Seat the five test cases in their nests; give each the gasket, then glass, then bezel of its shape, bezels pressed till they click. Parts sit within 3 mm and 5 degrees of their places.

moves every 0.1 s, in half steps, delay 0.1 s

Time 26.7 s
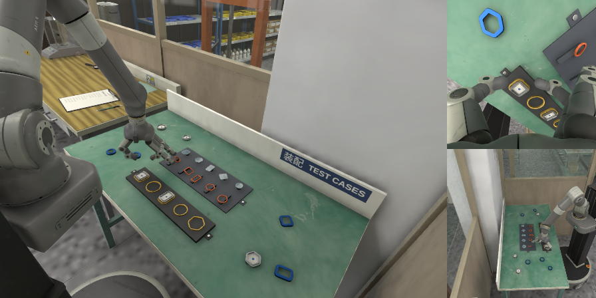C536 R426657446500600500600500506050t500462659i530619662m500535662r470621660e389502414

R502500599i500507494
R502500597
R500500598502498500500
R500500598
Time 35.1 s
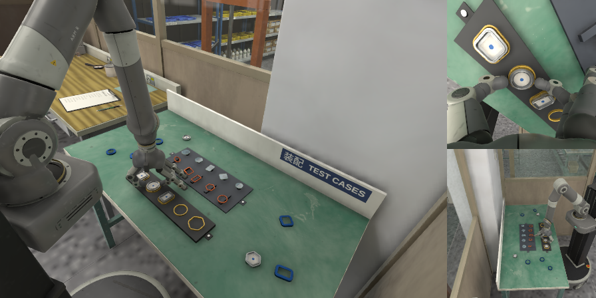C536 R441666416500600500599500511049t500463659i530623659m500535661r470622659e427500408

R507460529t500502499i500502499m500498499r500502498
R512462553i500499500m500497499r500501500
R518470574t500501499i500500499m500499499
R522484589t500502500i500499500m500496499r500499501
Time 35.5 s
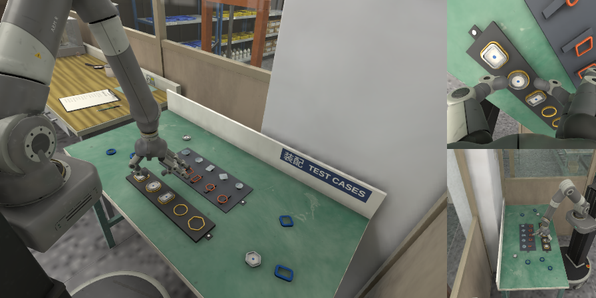C536 R443658425500600500599500511046t500464659i530622659m500533661r470624657e412497409

R524496595t500500499i500504497m500499499r500501500
R524500599t500501500i500504496m500495498r500499500
R525500601t500505498i500501499m500490496r500495505
R524500599t500499500i500504496m500501501r500500499
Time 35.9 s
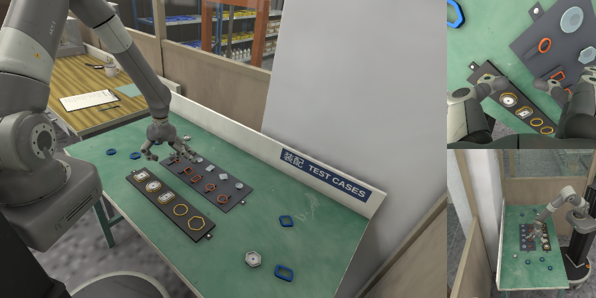C536 R448657446500600499599500511042t500465658i530620661m500530659r470623659e403504416

R524500599t500501500i500503497r500504496
R524500599i500506494m500506502r500505496
R524500599
R524500599
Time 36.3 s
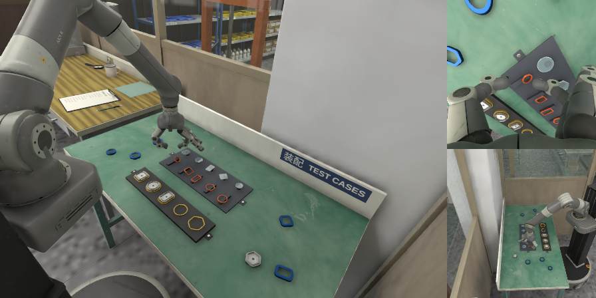C536 R453657469500600499599500511042t500466658i530618662m500531660r470625657e402514425

R524500599
R524502599
R524504599
R523512591
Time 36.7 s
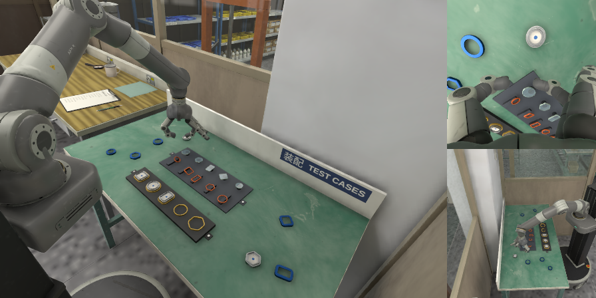C536 R459657494500600499599500511043t500466658i530619662m500532660r470625657e406531434

R521522580
R515528558
R508530535
R503520518
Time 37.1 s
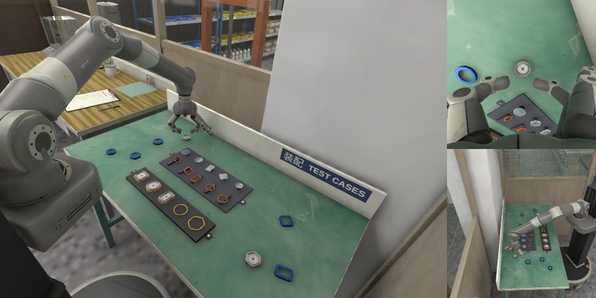C536 R462663507500600499599500511043t500466658i530619662m500532660r470625657e411545439

hold
hold
R500500498
hold
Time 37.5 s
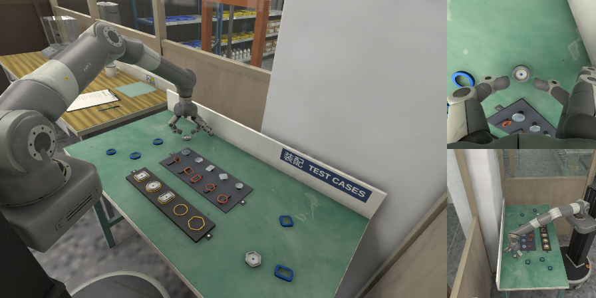C536 R462664508500600500599500511043t500466658i530619662m500532660r470625657e412546439

R500504500
R500510500
R502516500
R502520500
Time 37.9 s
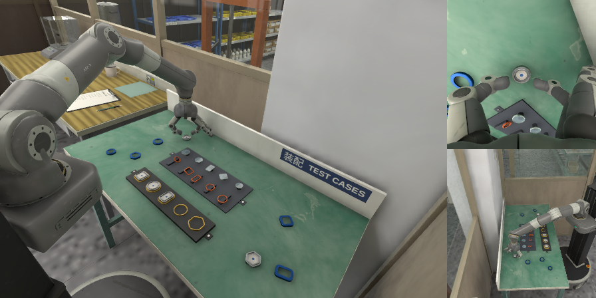C536 R462665508500600500599500511043t500466658i530619662m500532660r470625657e412547439

R500520500
R498516500
R500512500t500507500m500495500
R500508500
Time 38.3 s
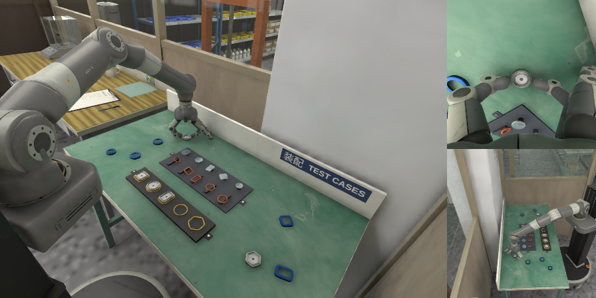C536 R462670508500600500599500511043t500466658i530619662m500532660r470625657e412549440

Rm500495500
R500500500t500504500m500495500
Rt500499499i500505495m500498499r500499501
Rt500500498i500502498m500496498r500495504
Ri500499501r500493506
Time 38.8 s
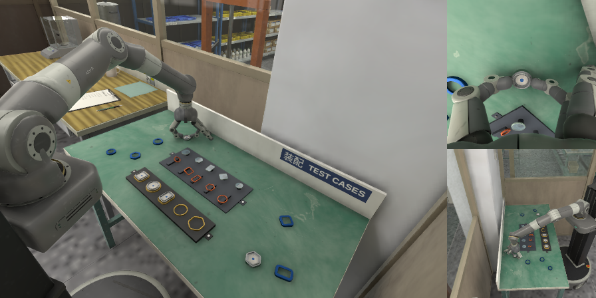C536 R462670508500600500599500511034t500471659i530619662m500528660r470625657e413550440

Rt500502499i500498502m500496499r500493506
Ri500498501m500497500r500492506
Ri500498501r500492506
Ri500498501
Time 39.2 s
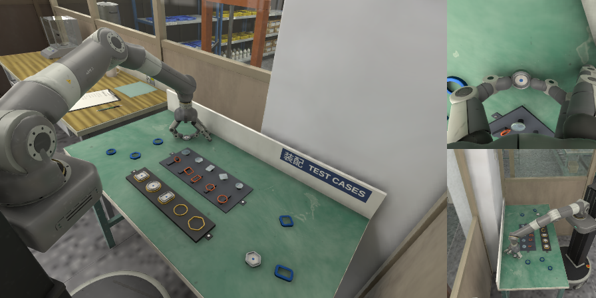C536 R463670508500600500599500511033t500470658i530615665m500527659r470615665e413550440

R500496500i500495504r500494504e492502501
R500486500i500494504
R499472494
R502452479500498500500t500503499i500500499m500496498r500497502
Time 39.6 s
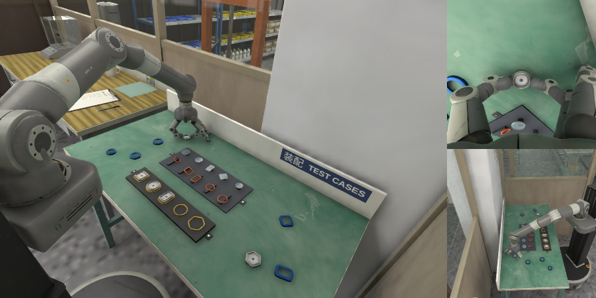C536 R462669508500600500599500511033t500470658i530611668m500527660r470609669e411550440

R504446457500496500500i500499500
R504452434500494500500i500497502
R505468416500492500500
R507484403498490500500
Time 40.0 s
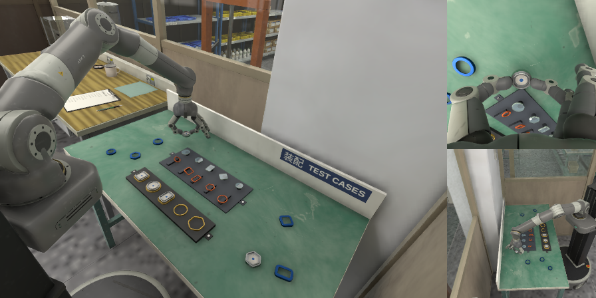C536 R463658497500600501599500515033t500471658i530607670m500527660r470607671e409531434

R508496397498490500500
R507500395498492500500
R507500395498490500500
R508500397498490500500
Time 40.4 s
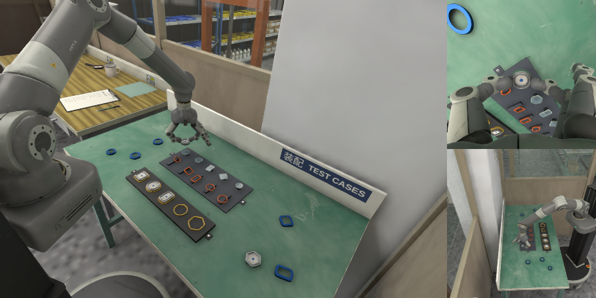C536 R465657476500600501598500521033t500471658i530605671m500527660r470606671e410520428

R509500395498490500500
R508500397498490500500
R506500397498492500500e524464465
R508500397498492500500e528466464
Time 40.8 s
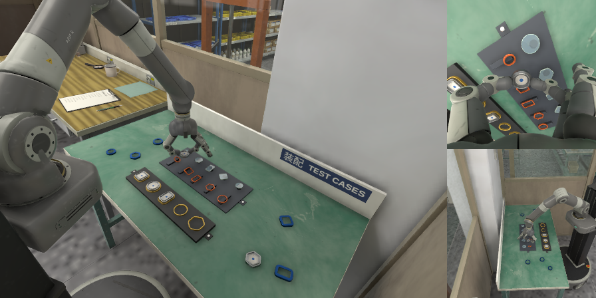C536 R467657453500600501596499529033t500471658i530605671m500527660r470606671e416509420

R507500395498490500500e536466461
R507500395498490500500e541468456
R508500397498490500500e542472454
R508498397500490502500e544474451
